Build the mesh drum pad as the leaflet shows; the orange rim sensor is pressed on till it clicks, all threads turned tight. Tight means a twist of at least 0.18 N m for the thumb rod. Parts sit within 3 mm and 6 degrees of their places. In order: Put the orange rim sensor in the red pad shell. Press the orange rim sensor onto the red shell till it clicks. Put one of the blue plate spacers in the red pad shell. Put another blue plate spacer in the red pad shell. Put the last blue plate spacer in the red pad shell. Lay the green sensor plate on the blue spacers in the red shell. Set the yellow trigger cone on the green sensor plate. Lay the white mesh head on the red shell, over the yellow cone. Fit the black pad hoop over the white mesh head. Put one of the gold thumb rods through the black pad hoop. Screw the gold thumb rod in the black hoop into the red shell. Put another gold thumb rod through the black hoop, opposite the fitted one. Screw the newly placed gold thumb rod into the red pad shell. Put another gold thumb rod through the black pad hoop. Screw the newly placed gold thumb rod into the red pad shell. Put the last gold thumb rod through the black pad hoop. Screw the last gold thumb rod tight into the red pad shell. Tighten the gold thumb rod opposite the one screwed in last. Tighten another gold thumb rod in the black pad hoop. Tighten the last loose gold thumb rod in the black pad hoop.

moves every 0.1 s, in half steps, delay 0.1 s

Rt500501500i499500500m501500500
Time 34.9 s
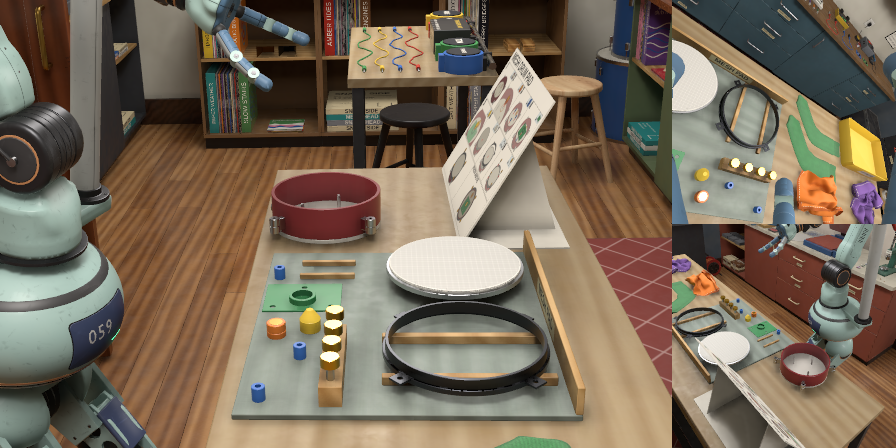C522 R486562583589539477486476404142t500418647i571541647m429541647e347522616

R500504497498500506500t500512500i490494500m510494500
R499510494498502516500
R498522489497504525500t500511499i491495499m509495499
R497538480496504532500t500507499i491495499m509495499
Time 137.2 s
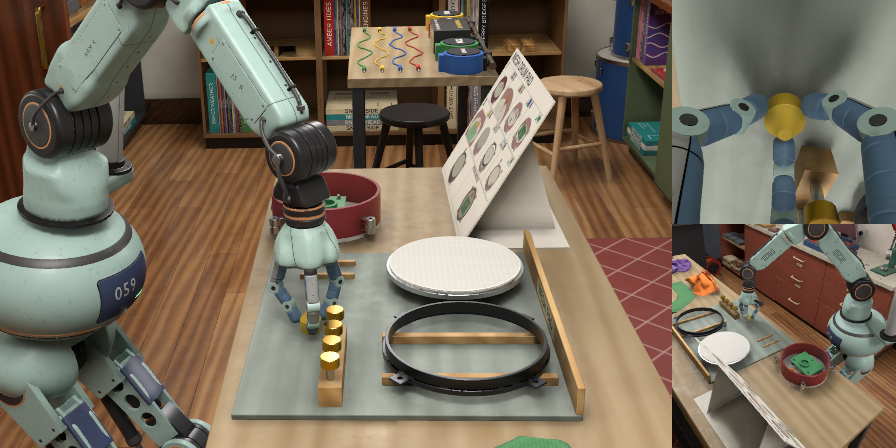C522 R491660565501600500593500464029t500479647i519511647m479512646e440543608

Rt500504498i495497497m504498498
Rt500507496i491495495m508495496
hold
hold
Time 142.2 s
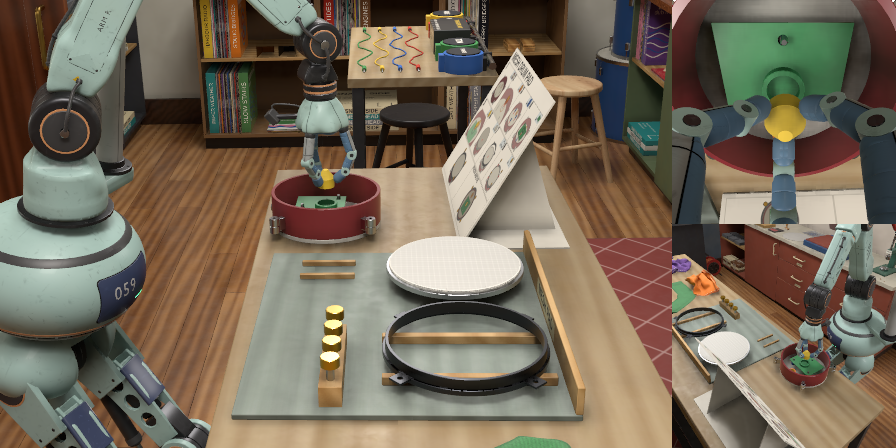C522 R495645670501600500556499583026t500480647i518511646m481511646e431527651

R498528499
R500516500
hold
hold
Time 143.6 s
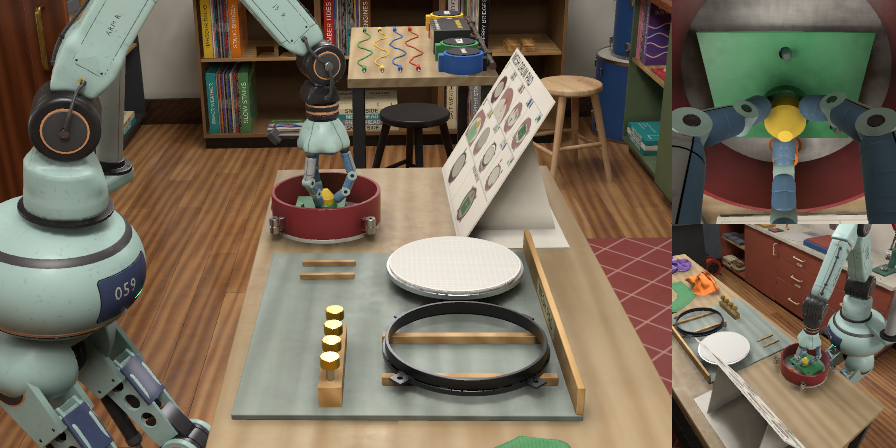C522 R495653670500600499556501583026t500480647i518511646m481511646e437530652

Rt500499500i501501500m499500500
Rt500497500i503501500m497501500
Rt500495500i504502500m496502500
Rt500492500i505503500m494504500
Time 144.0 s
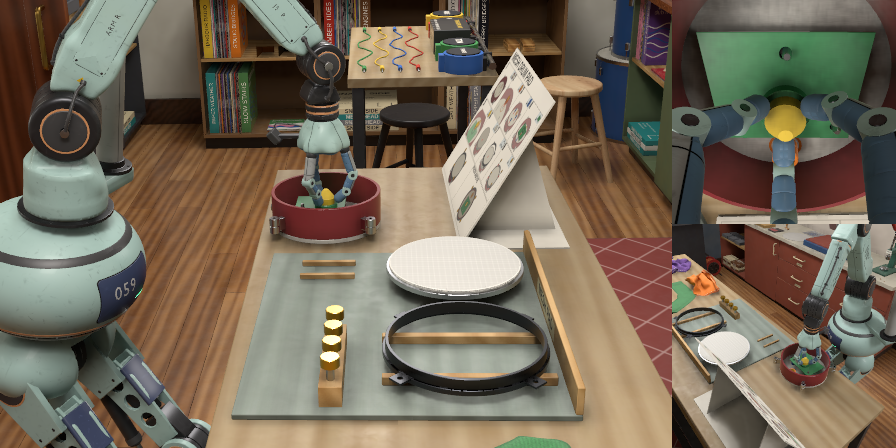C522 R495653670500600499556501583029t500479647i520512646m479512646e437530652

Rt500494500i504502500m497502500
Ri502501500m500501500
hold
hold
R500478500t500502499i498499499m501499500
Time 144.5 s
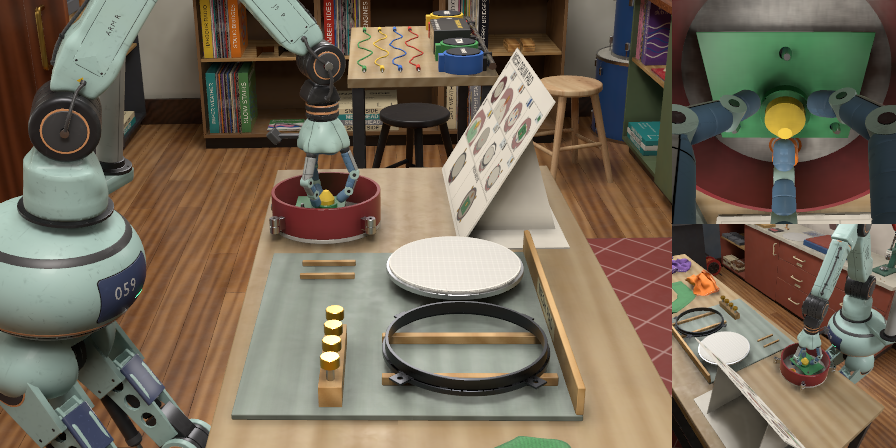C522 R495653670500600499556501583040t500472647i524514646m476514646e437530652

R500456500500502500500t500506498i494496498m505497498
R499448494501508496500t500502500i498499500m501499500
R501450488504516491500t500504499i495497499m504497499
R504464478506522485500t500498501i502501501m498501501
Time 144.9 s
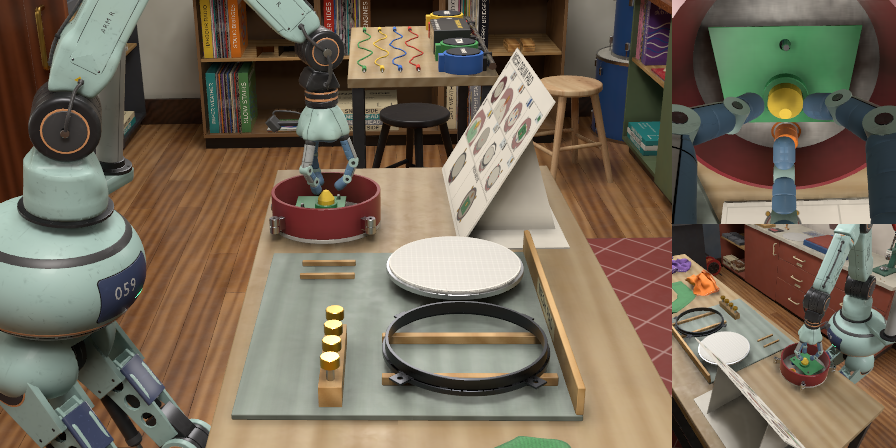C522 R495646670501600499558500581032t500476645i520512645m479513645e432527651

R506482468507526483500t500499501i502501501m499500501
R508492459509530482500
R509496454511530481500
R510500450511530481500
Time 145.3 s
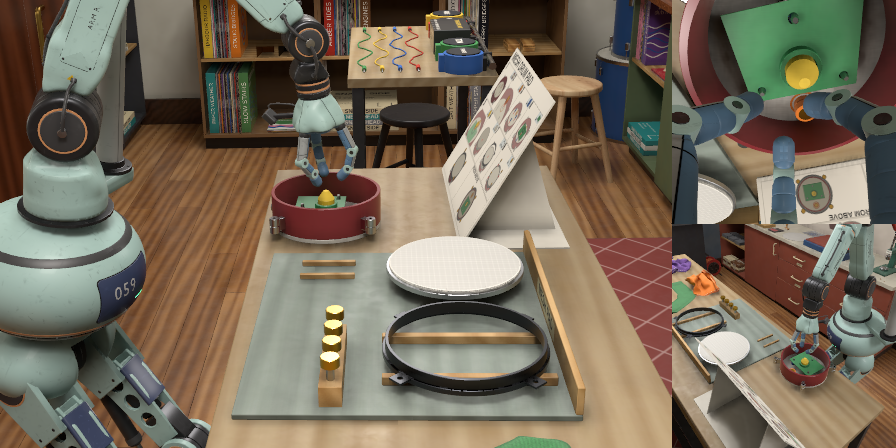C522 R496641664514599504572487569035t500474647i522513646m477513646e424523647

R510500445513530482500
R511502444513528482500
R511502441513528482500
R509504440515528483500
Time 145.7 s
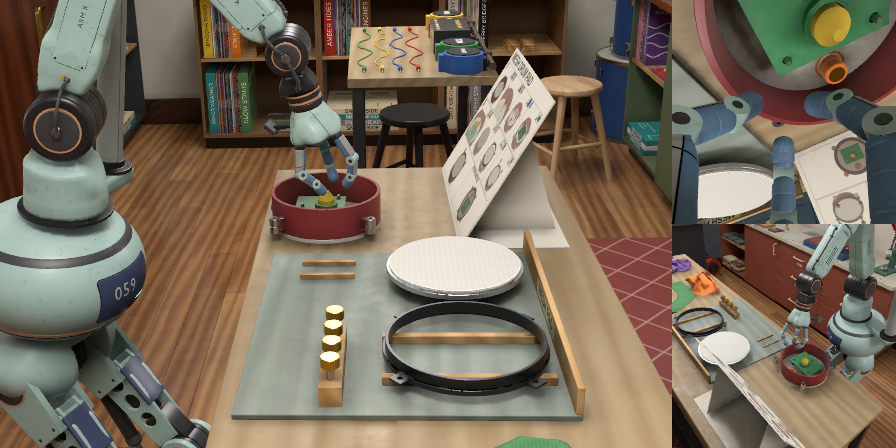C522 R499641653528595510582471549035t500474647i522513647m477513646e419521643

R509508440516528485500
R509508437516528485500
R509510437516528485500
R508510439518528486500
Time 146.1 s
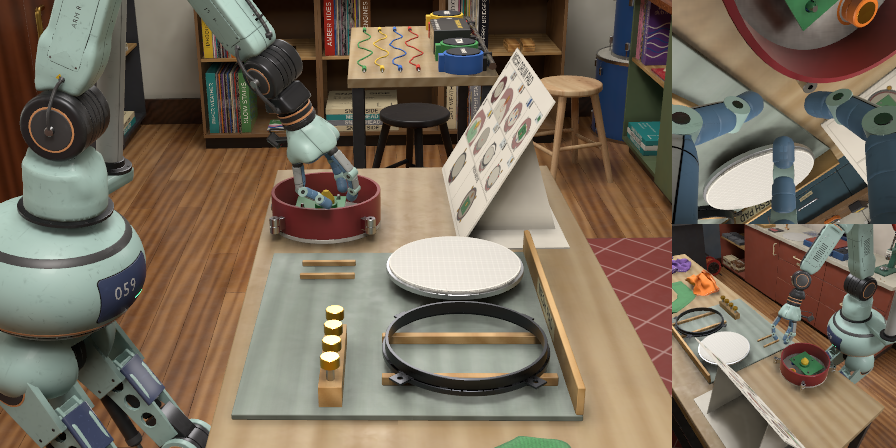C522 R502642640542590515585456527035t500474647i522513647m477513646e419521639

R509512440521526485500
R511512441522524487500
R512512439523524485500
R513512442523524485500
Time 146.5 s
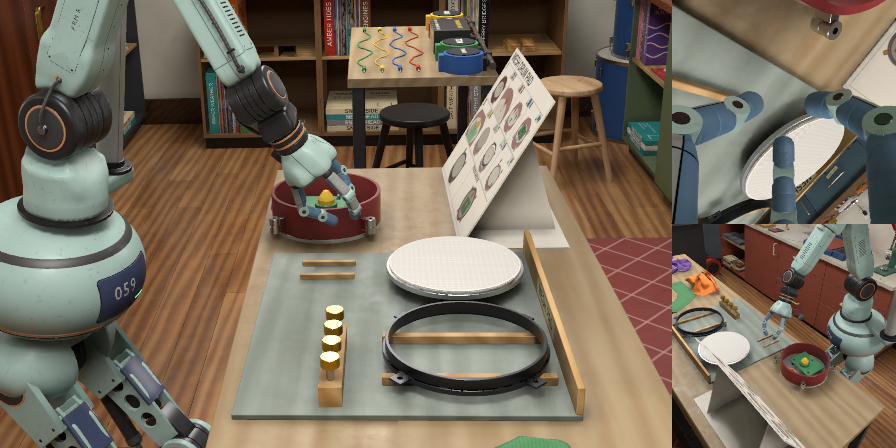C522 R505644627554582519583444503035t500474647i522513647m477513646e423524634

R514512441523524485500
R513512442523524485500
R511514441525522486500
R511516444528520486500
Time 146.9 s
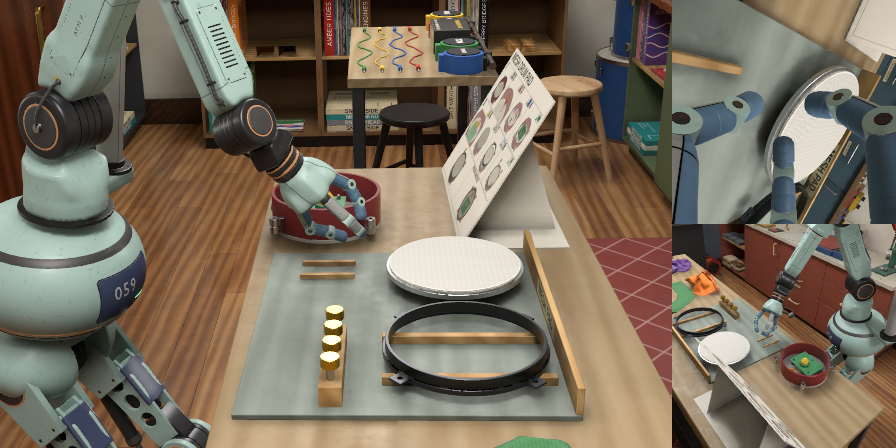C522 R509646614566572522575438478035t500474647i522513647m477513646e428528625

R513516445528520486500
R513518445528520486500
R512520447529520487500
R510522450529518487500
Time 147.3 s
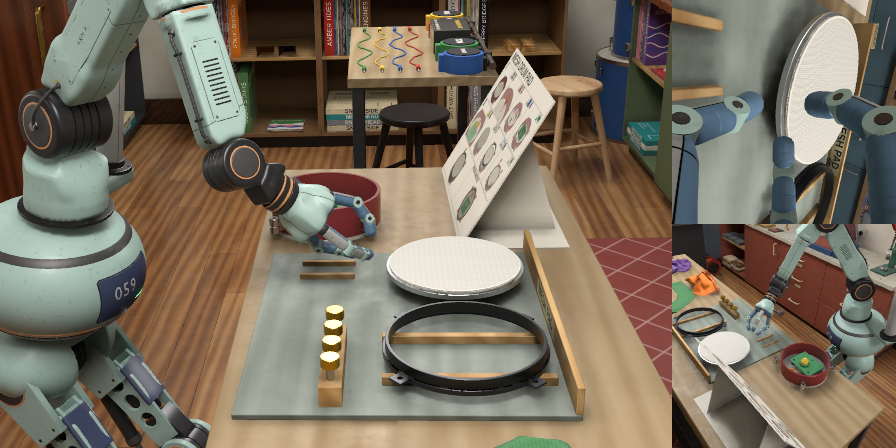C522 R512649602576559526564438454035t500474647i522513647m477513646e434536614

R509524454529516487500
R508526459531516488500
R506526465531514488500
R505522476524510491500
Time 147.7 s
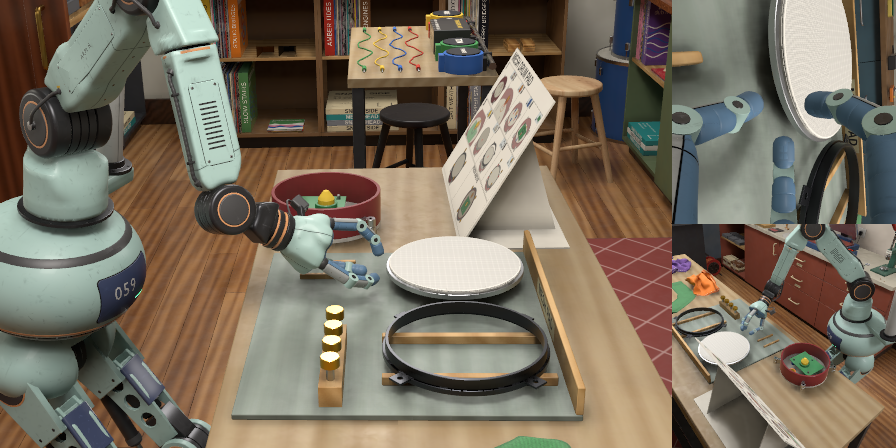C522 R514654592584546528552446434035t500474647i522513647m477513646e438546602

R502520487518508493500
hold
R500504500504502498500
hold
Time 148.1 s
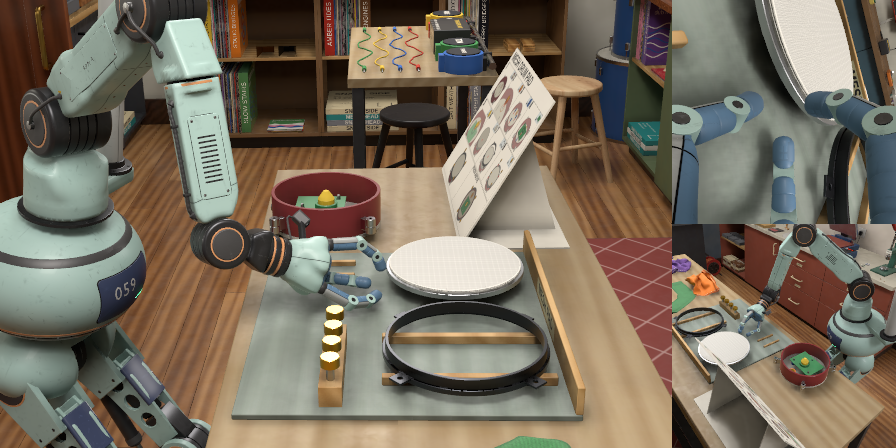C522 R515657589588538529546454424035t500474647i522513647m477513646e441553596

hold
R520504510497500500500
R539506518
R543506519
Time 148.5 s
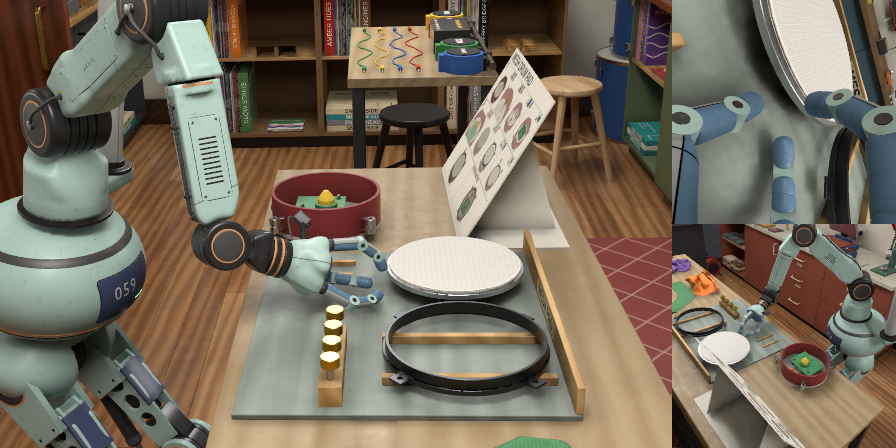C522 R516657589588538529545454424035t500474647i522513647m477513646e442554597

R535504513
R518502509
R506500502
hold
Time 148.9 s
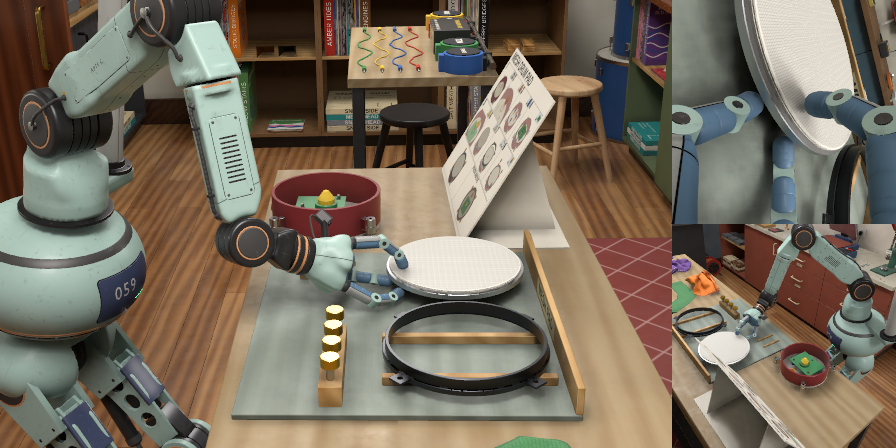C522 R524658593588538529545453424035t500474647i522513647m477513646e445556599

hold
Rt500506500i496497500m504498500
hold
Rt500506500i496497500m504498500
Rt500506500i495498500m504498500
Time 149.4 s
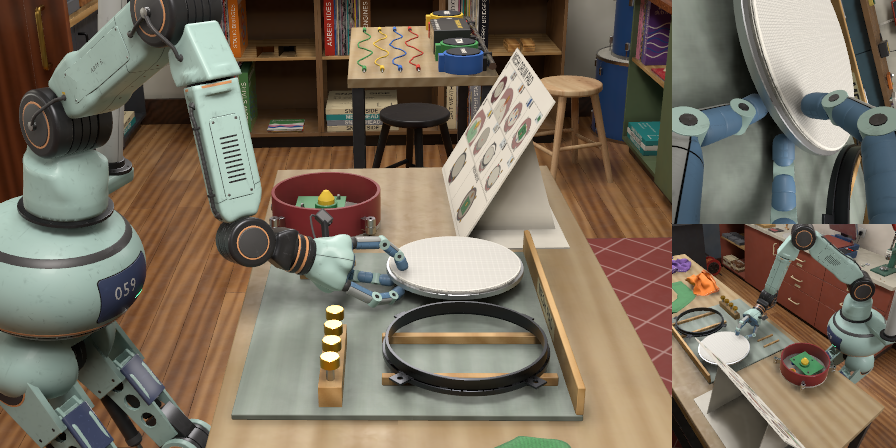C522 R524658593588538529545453424028t500479647i519511647m480511646e445555599

Rt500505500i495498500m504498500
Rt500506500i499500500m504498500
Rt500506499i500500499m504498500
Rt500507499m504498500
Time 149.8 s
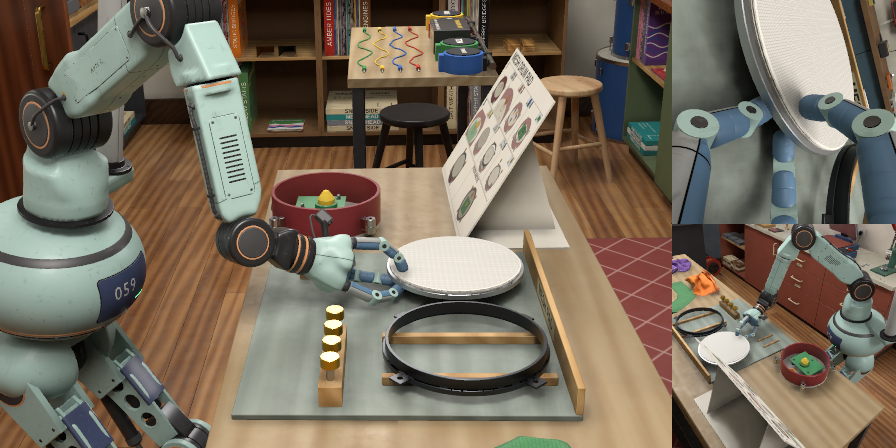C522 R524658593588538529545453424021t500484647i518511648m484509647e445555599

Rt500507499m504498500
Rm504498500
Rt500506500i499498500m504497500
Rt500506499m504497500
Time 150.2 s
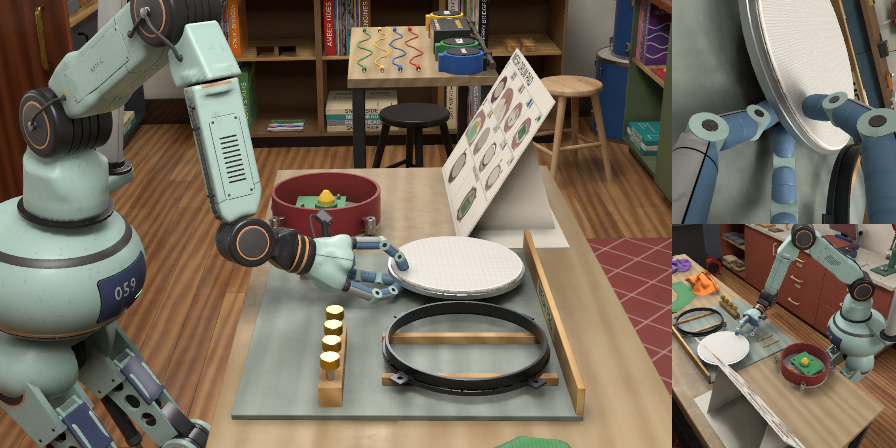C522 R524658593588538529545453424015t500489647i519513647m488507647e445556599

Rt500506499i499498499m505497500
Rm505498500
Rm505497500
Rt500507497i492493497m506497496
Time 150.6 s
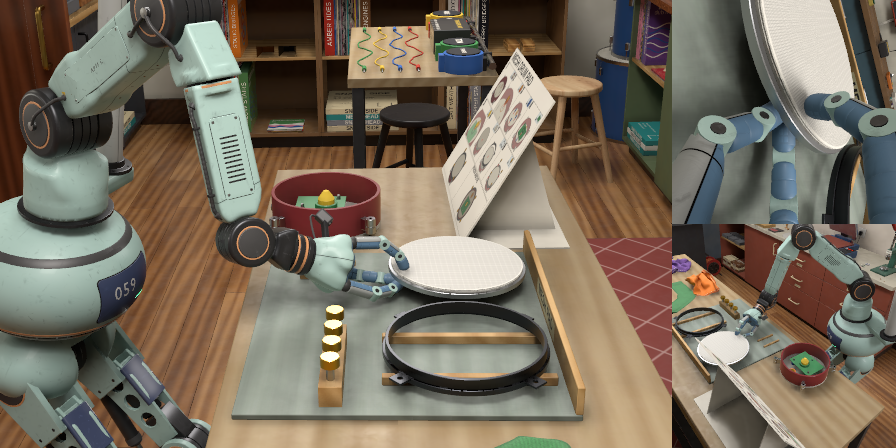C522 R524658593588538529545453424011t500493648i520514647m492504647e445556599

Rt500515491i481487490m517491488
Rt500523485i472482482m525486478
Rt500524483i470481479m527484476
Rt500523484i471481480m526485477
Ri471481481
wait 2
